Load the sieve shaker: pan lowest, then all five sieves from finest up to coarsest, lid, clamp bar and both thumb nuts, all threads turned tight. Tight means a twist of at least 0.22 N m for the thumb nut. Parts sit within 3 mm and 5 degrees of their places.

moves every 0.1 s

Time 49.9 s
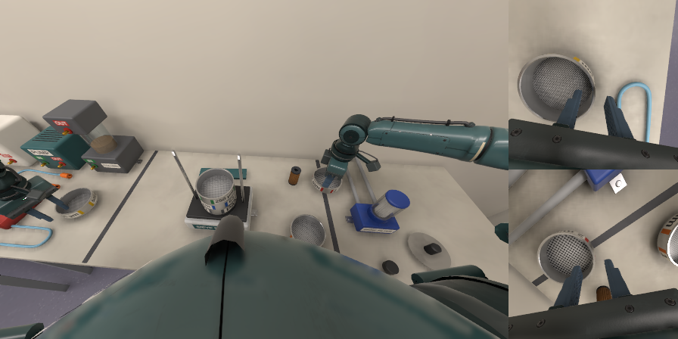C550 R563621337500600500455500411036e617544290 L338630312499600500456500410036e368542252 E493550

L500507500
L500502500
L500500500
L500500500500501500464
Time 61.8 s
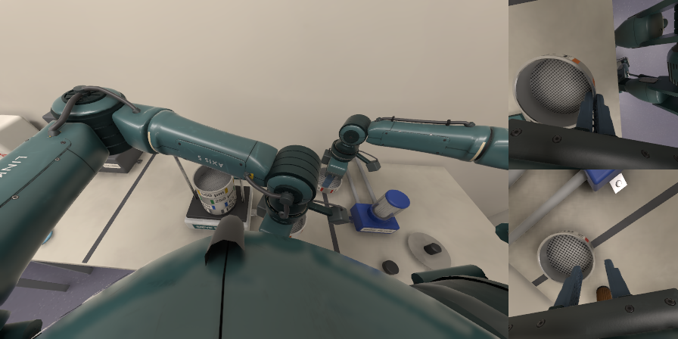C550 R563621337500600500455500411036e617544290 L512597284500600500456500410004e440538306 E493550

L461467499
L460469500
L458471501
L457472503
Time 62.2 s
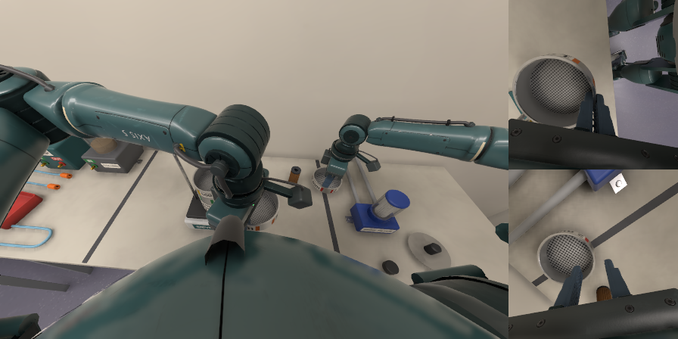C550 R563621337500600500455500411036e617544290 L492582284500600500456500410004e422531303 E493550

L456475507
L456478512
L458481519499500500500
L461485527
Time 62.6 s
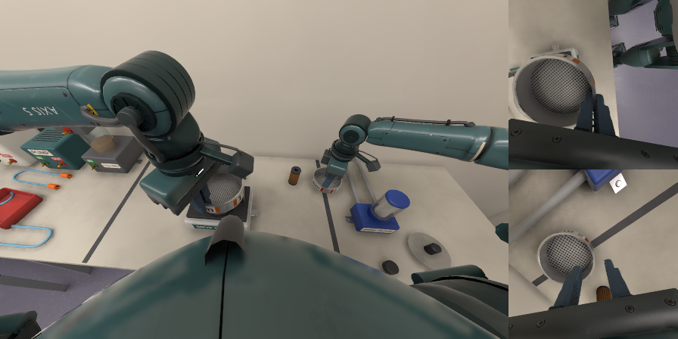C550 R563621337500600500455500411036e617544290 L473573290500600500455500410004e401528293 E493550

L471489535500500500500
L482491539
L492494532
L498497522
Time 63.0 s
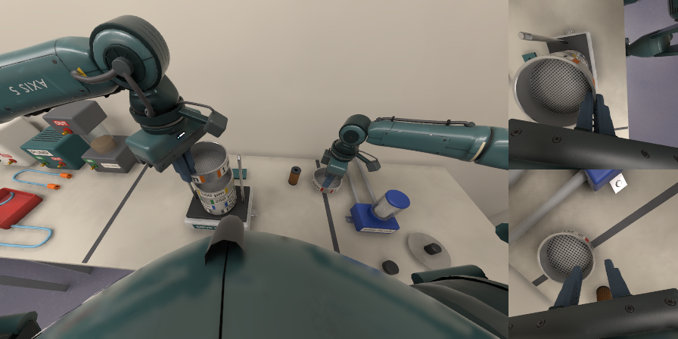C550 R563621337500600500455500411036e617544290 L465569305500600499456499410004e394529288 E493550

L501498512
L502499506
hold
hold
L500499500
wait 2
